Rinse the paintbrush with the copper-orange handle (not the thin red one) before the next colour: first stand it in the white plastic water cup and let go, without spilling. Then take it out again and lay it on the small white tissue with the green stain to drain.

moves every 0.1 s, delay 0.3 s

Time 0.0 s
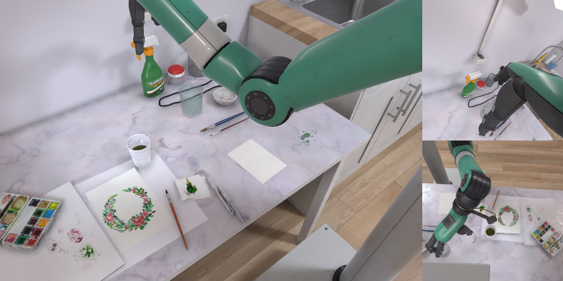C545 R461602452495599509526493596119t521486652i530630654m506630655

hold
Ri499500500m500498500
Ri497500500m500476498
Ri494500500m501446482
Ri493500499m502432454
Rm502449448
Rm502477461
Ri499503499
Rm501498492
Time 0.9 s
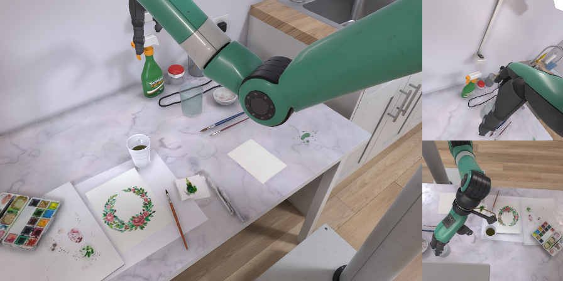C545 R461602452495599509526493596086t521486652i523627654m507560615

Ri499499500m500500494
R501501495t500506501i499492501m500500495
R503503487t500511501i500490501
R506507475501497501500t500513501i500489500
R508511463503493502500t500513500i500488500
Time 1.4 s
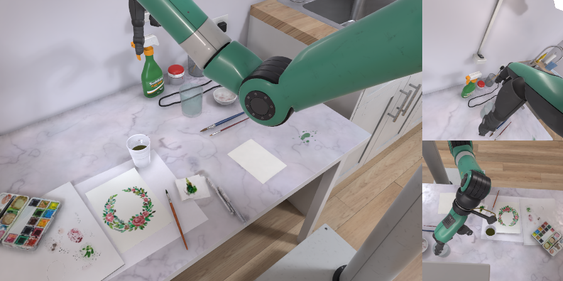C545 R462602451495599509526493596081t521487652i521624654m508555594

R509512456504489503500t500512500i500487500
R510513456505486504500t500512500i500487494
R510512459505484504500t500512495i501488488
R509511463505483503500t501512488i503488482
R508511467505483503500t502510484i503490486
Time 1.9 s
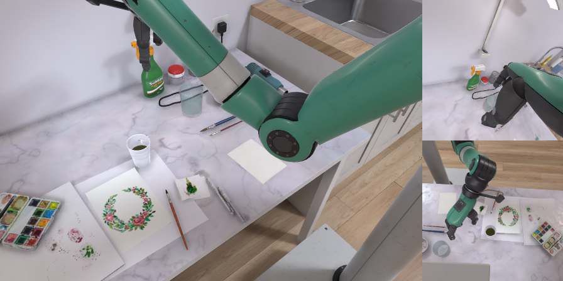C545 R465606434489599513514488598055t522505653i521607654m508555593

R507510469504483502500t502506486i503490492
R507510471503482500500t501509490i501490498
R506510473503482500500t500512495i501489500
R506509474503482499500i501493500
R506509474503482498500t500507499i500495500
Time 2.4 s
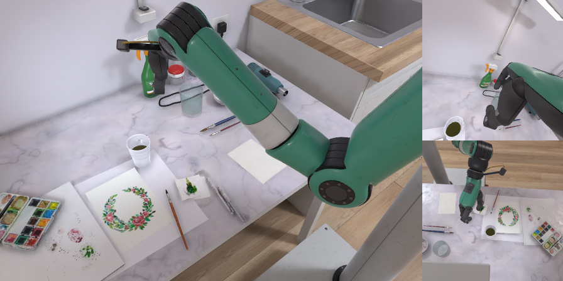C545 R469612415479596518483479596029t524522637i525588635m508555593

R505510475502483498500t500505500i500497500
R505510476502483498500t500505500i500499500
R505509477502482497500t501498499i501497499m500500499
R505509478502482497500t500499500i500499500m500500501
R505510478502482498500t500502500
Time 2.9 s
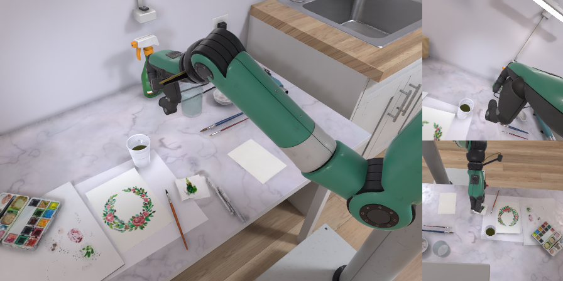C545 R473618399477596516448474581010t524536633i526578635m509554593

R505511477502482498500m500500501
R505511477501483498500t500504500
R505511478501483498500t500500499i500498499m500500499
R505512478502482498500t501502499i501496499m500500497
R504513478502482498500t500500499i500499500m500500499
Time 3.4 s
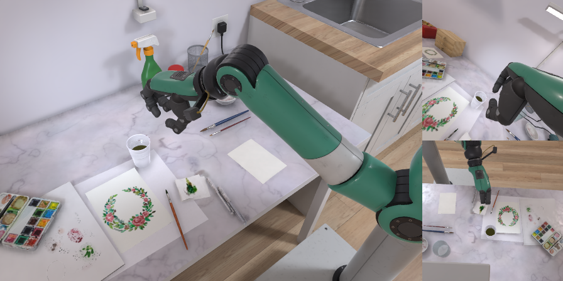C545 R476624386477597512422474557007t524538633i526577635m509554593

R504513478502482497500t500503499i500498499m500500499
R505514478502482497500t500501501i500502501m500500502
R505516477501483496500
R504517477501483496500t500500501i500502501
R504519477500483495500
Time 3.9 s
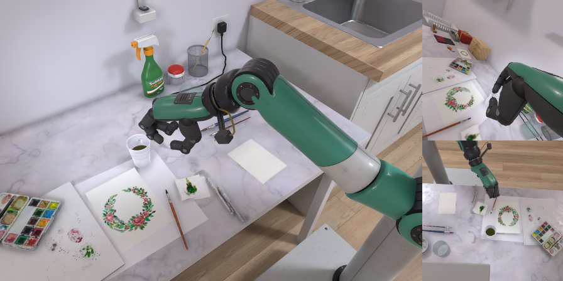C545 R478631373478597509406476526004t524540632i527575635m509554592

R505521477499483494500
R504524477499483493500
R503528477499483493500
R503534478499484492500
R503541479498486492500
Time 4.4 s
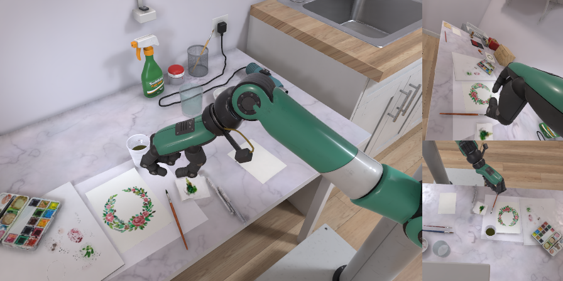C545 R481641361485599505401485497005t524540633i527577636m509554593

R502544483498490493500
R502544488499494495500
R501536493499497497500
R501523497
R500512500
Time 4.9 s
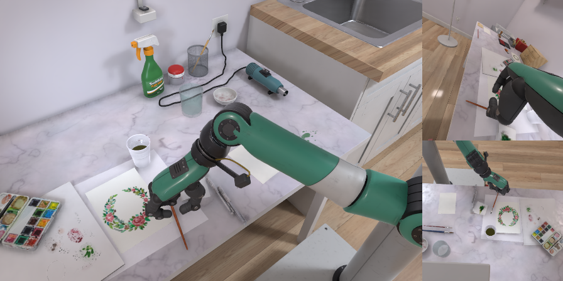C545 R483665350499600501404499471005t524540633i527577636m509554593

R501505500500500500500
R500500500
hold
hold
hold
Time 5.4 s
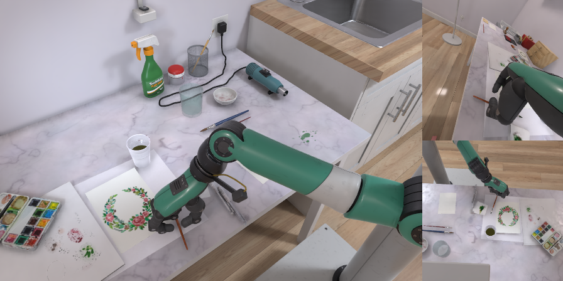C545 R484672349500600500404500470005t524540633i527577636m509554593

R503507500
R505514501
R504515501
R502514500
R501512500
R500509500
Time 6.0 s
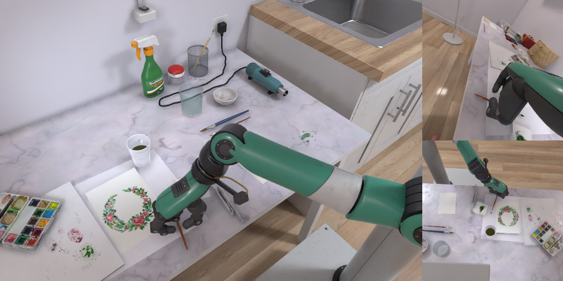C545 R485676349500600500404500470005t524540633i527577636m509554593

R500504500
R500501500
hold
hold
Ri499501500
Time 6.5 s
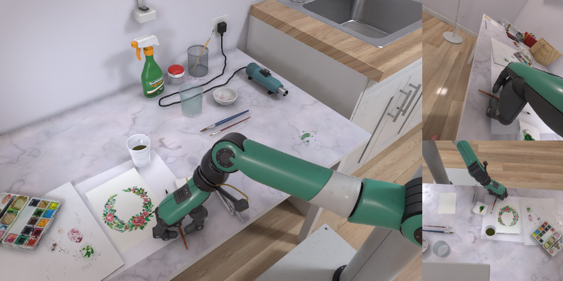C545 R485680349500600500404500470005t524540633i527576635m509554593

R500501500
R500503500
hold
hold
hold
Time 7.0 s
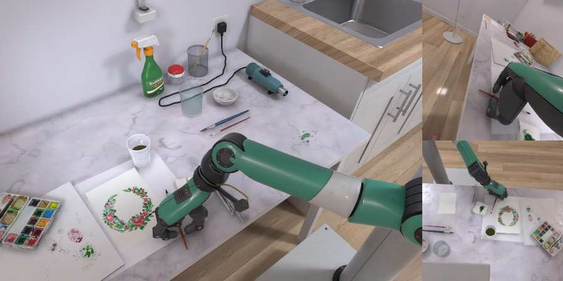C545 R485681349500600500404500470005t524540633i526577635m509554593

Rt500503500i500499501
Rt500505500i500496501
hold
Rt500504500i500496501
Rt500503500i501496501
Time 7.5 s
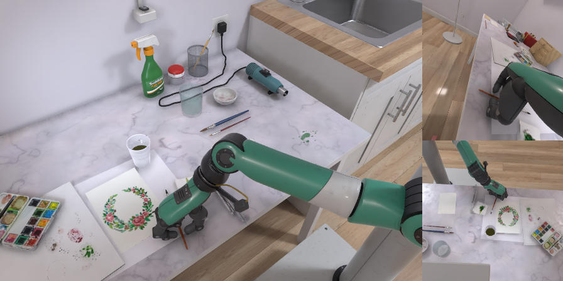C545 R485681349500600500404500470004t524541633i527576634m509554593

Rt500503500i501496501
Rt500503500i501496501
Rt500503500i500496501
Rt500504500i500496500
Rt500499500i500496500
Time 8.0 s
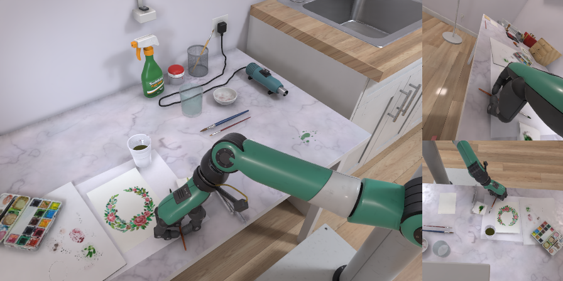C545 R485681349500600500404500471000t524546633i528570635m509554593

Rt500501499i500499500m500500499
Rt501504497i501496498m500500497
Rt501507496i501495497m500499496
Rt501507497m500500496
Rm500500496
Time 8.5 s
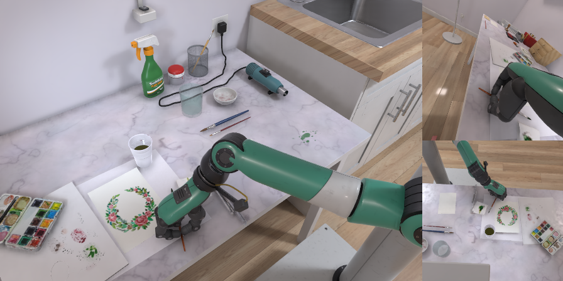C545 R485680349500600500404500471000t524547634i528567635m509554593

R501498500m500500496
R500493500m500500496
R497487501498502501500
R493482501495504501500i501494497m500500496
R488477502491507502500
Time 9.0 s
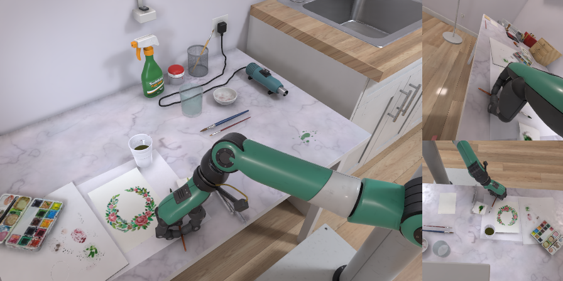C545 R485680349500600500404500470000t524548633i528567635m509554587

R484473503488510503500m500500496
R482471505487511504500
R481470507487512504500m500501497
R480472509487512504500
R479472512487512504500
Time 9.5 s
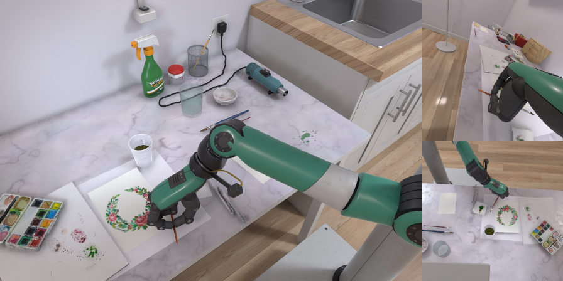C545 R479668350495599485402492484000t524548633i528567635m509554581

R479473514486511504500
R479473515486511504500
R479474517487512504500
R479475519487512504500
R480477520487512504500
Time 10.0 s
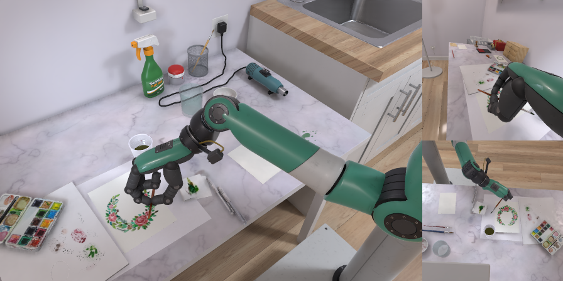C545 R467652355482591463402484509000t524548633i528567635m509555579

R480478521487512504500
R481480522487512504500
R482481523487511504500
R483482524487512504500
R484484524487512504500
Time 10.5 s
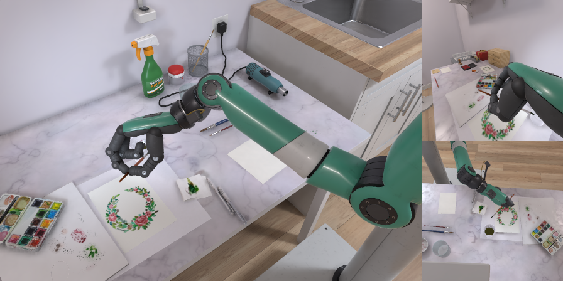C545 R456639364467579448407483533000t524548633i528567635m509555579

R486486524487512505500
R487487525487512504500
R488489524487512504500
R490492523488512504500
R493494523488512504500
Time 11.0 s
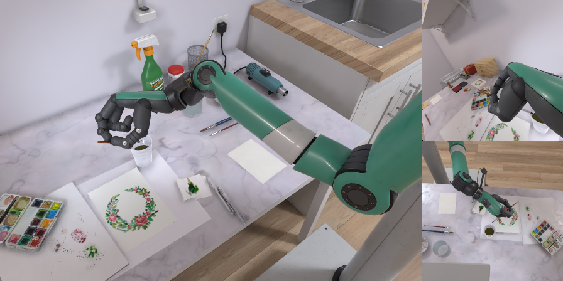C545 R445629377449560439418488556000t524548633i528567635m509555579

R495496522487512504500
R497498519488511504500
R498500517489510503500
R499500512492508502500
R500500507496505502500
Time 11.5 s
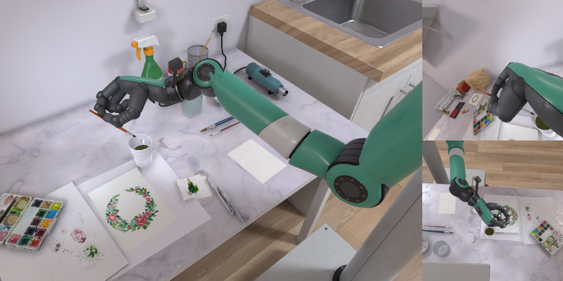C545 R440623390432540439433500574000t524548633i528567635m509555579

R501501502498502501500
hold
R500500500
hold
R500501500
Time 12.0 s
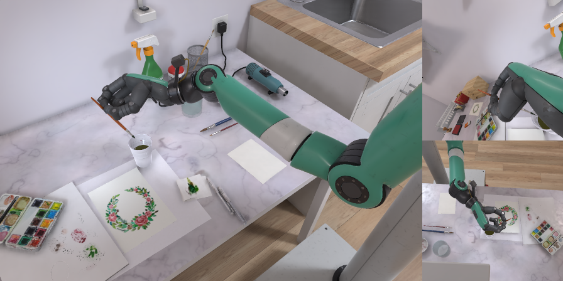C545 R439623396424530443442508581000t524548633i528567635m509555579

R501507501
R502515502
R504524503501500500500
R506530504502500501500
R507532504
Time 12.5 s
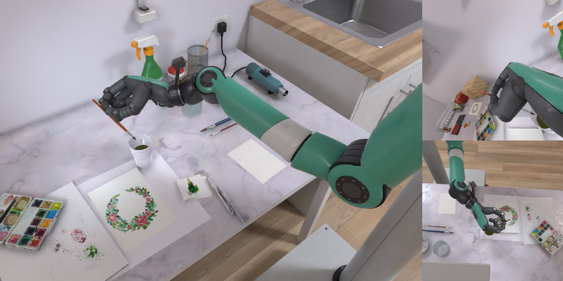C545 R439626396424530443442508581000t524548633i528567635m509555579

R507531503501499501500
R507527503
R506521503501500500500
R504516502
R502511501
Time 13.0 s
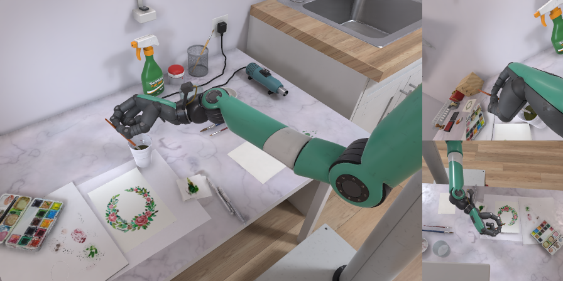C545 R443642398424530443441505581000t524548633i528567635m509555579

R501505500
hold
R500500500
hold
Rt501504498i501495498
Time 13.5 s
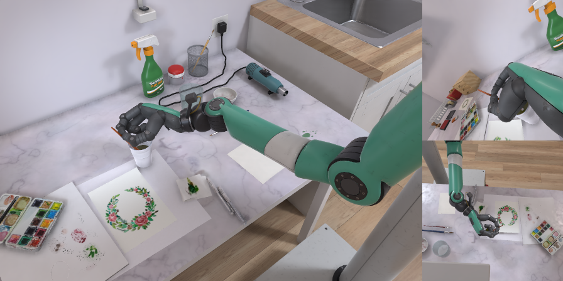C545 R444648399424530443441504581000t524548633i528567635m509555579

Rt500501499i500498499
Rt500499500i500501500
Rt500499500i500502500
Rt500498500i500503500
Rt500496500i499505500m500500502
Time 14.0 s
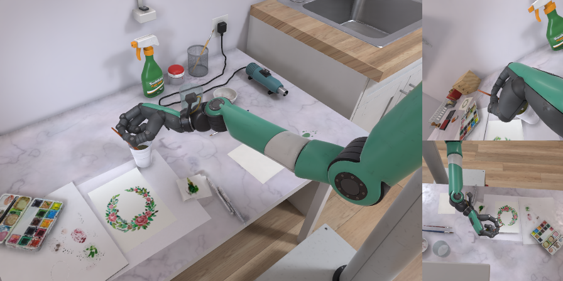C545 R444648399424530443441504581000t524548633i527567636m509555579

Rt500490500i499510500m500499507
Rt500486500i498514500m500500507
Rt500489500m500500507
Rm500500507
Rm500500506
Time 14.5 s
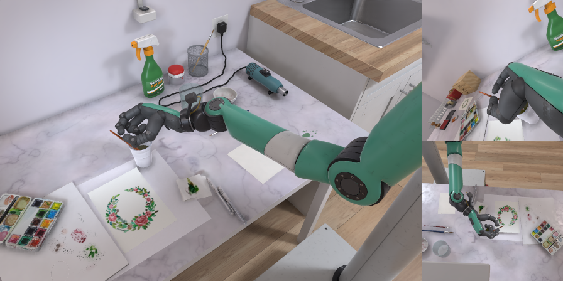C545 R444648399424530443441504581006t524539633i526578636m509554584

Rm500500505
R500499500501500500500
R503497502502500497500
R505495504504500493500
R506493504506500490500
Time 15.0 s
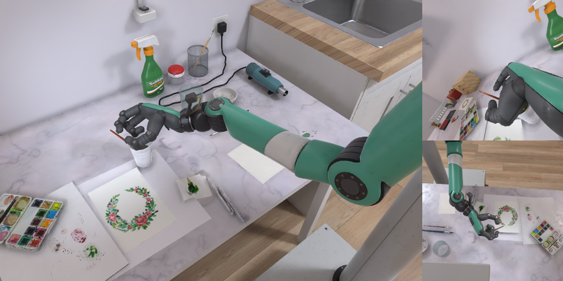C545 R444648399424530443441504581016t524533633i525584636m509555592

R505493504507500487500
R505493504508500486500
R505493504508500487500
R505494504505500490500
R504496504503500494500
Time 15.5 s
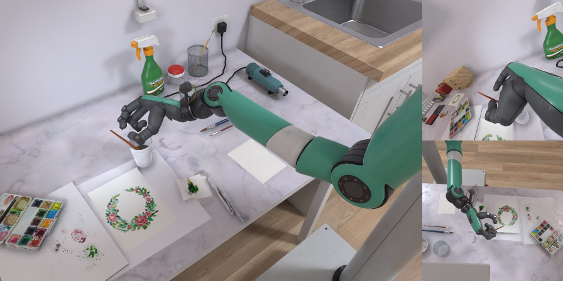C545 R447646402432551448443506582016t524533633i525584636m509555593

R503498502502499497500
hold
R500499500
hold
R499500500t500503500i500497500
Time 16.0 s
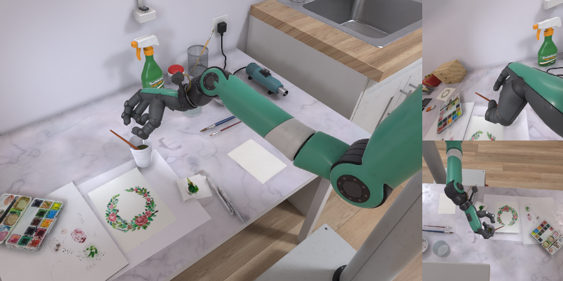C545 R450644403438561451443507582016t524533633i525584636m509555593

R496503498t500505500i501495500
R492506495i501495500
R490509494i501496500
R490510493500501499500
R491508493t500501500
R493506495t500499500
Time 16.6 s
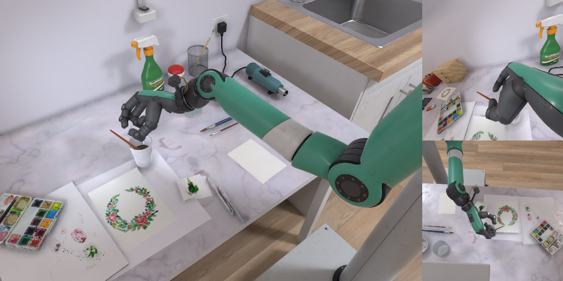C545 R447647402438561451443508582009t524537633i526579636m509555593

R496504497i500497499m500500499
Rt500501500i500499500m500499500
Ri500498499
Ri500501500m500500501
Rt500502500i500497500
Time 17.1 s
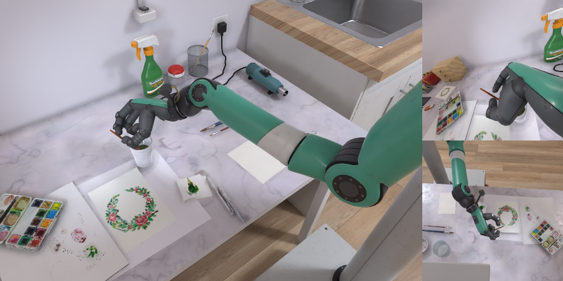C545 R443650399438562451443508582008t524537633i527577635m509555592

Rt500504500i500496501
Rt500505500
Ri501495500
Rt500504500i501494500
Rt500503500
Rt500504500i501495500
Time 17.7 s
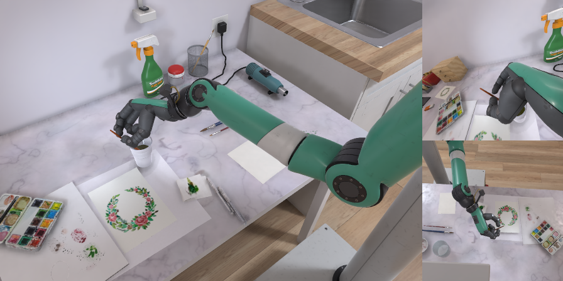C545 R444650399438562451444508582000t524543633i527572636m509554593

Rt500504500i500497500
Rt500504500
Rt500500499i500498499
Rt500502498i501496497m500500498
Rt501504497i502493496m500499496
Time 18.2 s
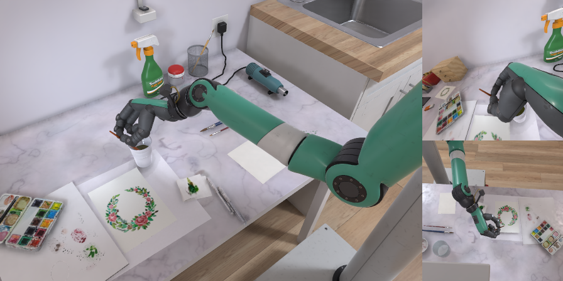C545 R444650399438562451444508582000t524547634i528566636m509554593

R500499500t501506497
R499494499m500500496
R497487498m500500496
R495478497m500500496
R494470496m500500496
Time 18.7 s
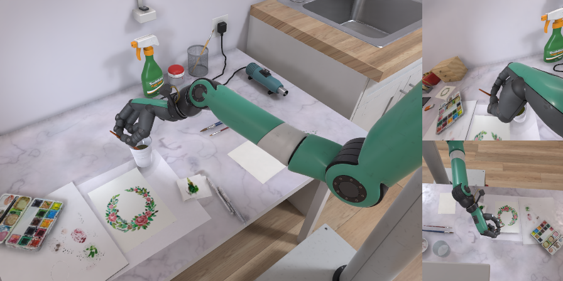C545 R443649399438562451444508582000t524547633i529565636m509554589

R492461493501499499500
R490457489503498498500i500494496m500500496
R491464484507497494500
R495475480510495491500m500500496
R507492477512494489500
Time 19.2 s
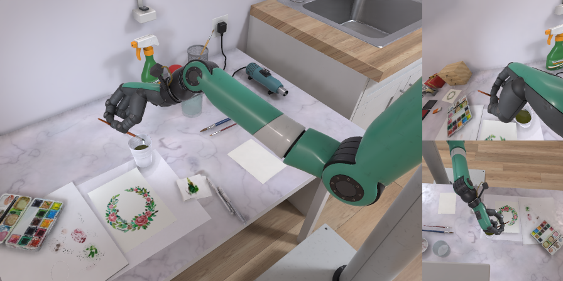C545 R440634396439563452443507582000t524547633i529565636m509554584

R519506476512494488500
R525514476512494489500m500502498
R527518478512494489500
R528520479512494488500
R528520479512494488500
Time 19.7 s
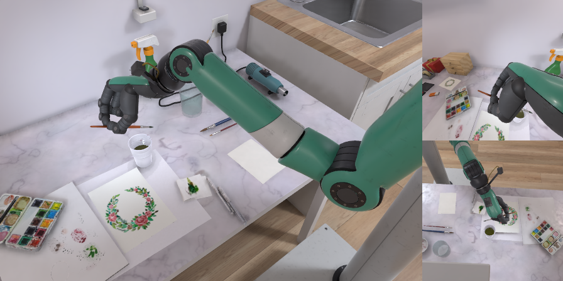C545 R445628385456582463437502578000t524547633i528565636m509554580

R529522480512494488500
R530523481512494488500
R531526481512494489500
R530530482512494489500
R527536485512494488500
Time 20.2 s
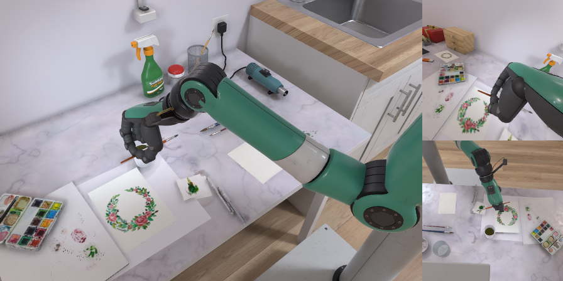C545 R464642373482597483428499569000t524547633i528565636m509556578

R524541487512495488500
R519543489511495490500
R512541492510495491500
R507533495507497494500
R503521498503499497500
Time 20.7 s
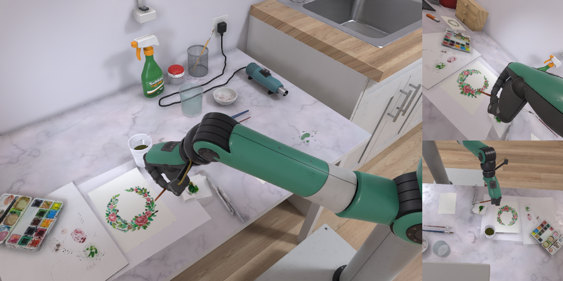C545 R478660367501600503422499562000t524547633i528565636m509556578

R501510499
hold
hold
hold
R500503501498500501500
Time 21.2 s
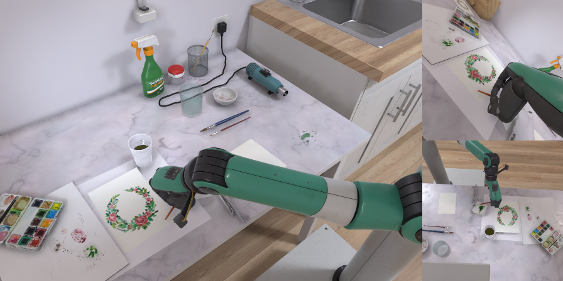C545 R481673365509599512419500559000t524547633i528565636m509556578

R500506501495500503500
R500508501492500506500
R500508501490500508500
R501508501490501508500
R501508501492501506500
R500508501496500504500
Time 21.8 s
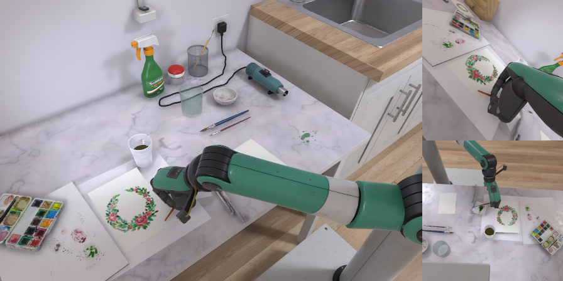C545 R481676365503600503419500559000t524547633i528565636m509556578

R500508500
hold
R500501500
hold
hold
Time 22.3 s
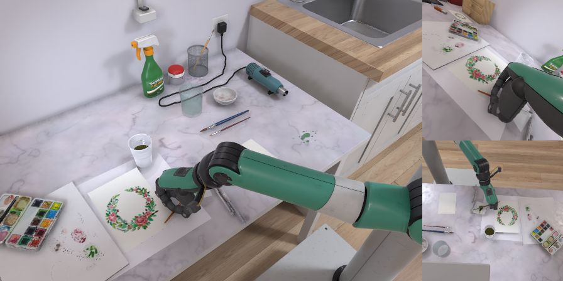C545 R481680365495600493419500559000t524547633i528565636m509556578

Rt501504499i501495497
Rt500501500i500498499
Rt500499500i500501500
Rt500498500i500502500
Rt500498500i500503500
Rt500496500i499506500m500499502
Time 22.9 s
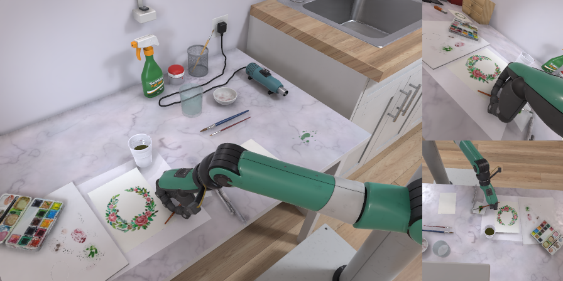C545 R481680365495600493419500559000t524547633i528565636m509556578

Rt500491500i498511499m500499507
Rt500486500i498515499
Rt500489500m500500507
Rt500495500m500500507
Rm500500507
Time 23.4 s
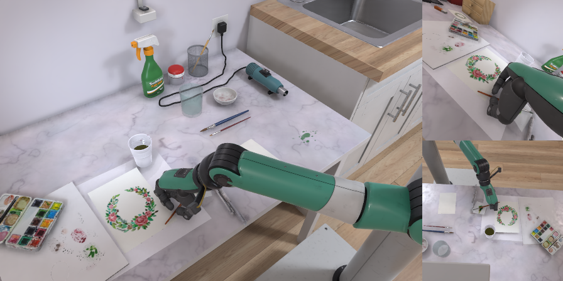C545 R481680365495600493419500559004t524540633i527574635m509555582

hold
R500499500m500500503
R500492500
R500483499
R500472498501500503500
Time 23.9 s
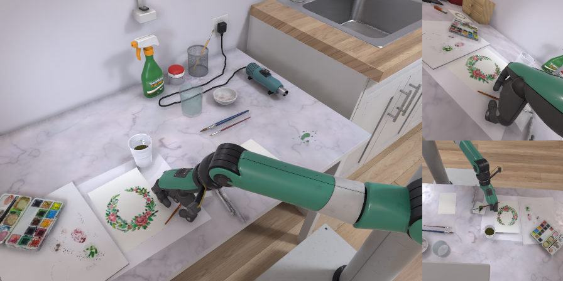C545 R481680365495600493419500559016t524533633i526584635m509555592

R500464497502500507500
R499460496502500508500
R498460495503500508500
R497462493503500507500
R497466492502500507500
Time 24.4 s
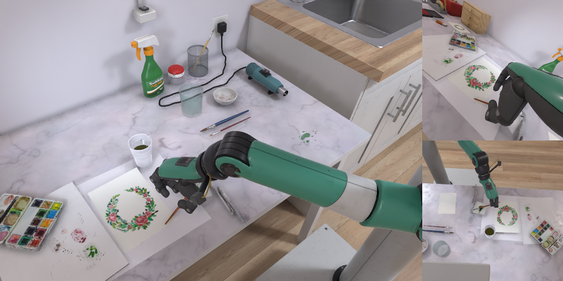C545 R480666364488599495420493559016t524533633i526584635m509555593

R497476494501500505500
R498486496501500503500
R498494498
hold
R500500500
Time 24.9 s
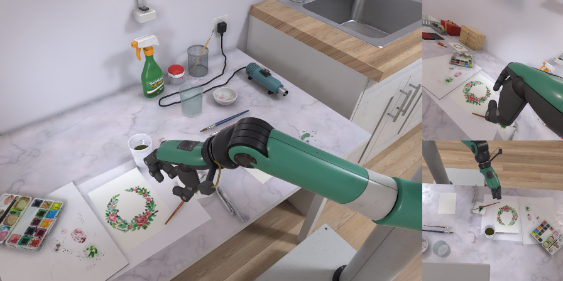C545 R478648361476597500422481559016t524533633i526584635m509555593

hold
hold
hold
hold
hold
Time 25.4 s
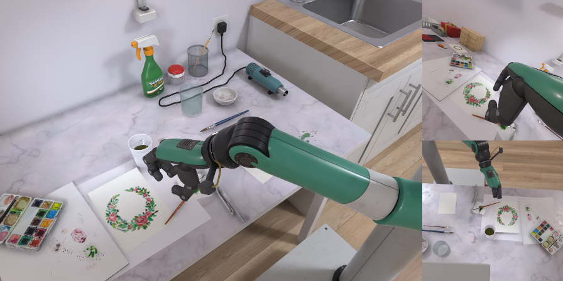C545 R478648361475597500422480559016t524533633i526584635m509555593

hold
hold
hold
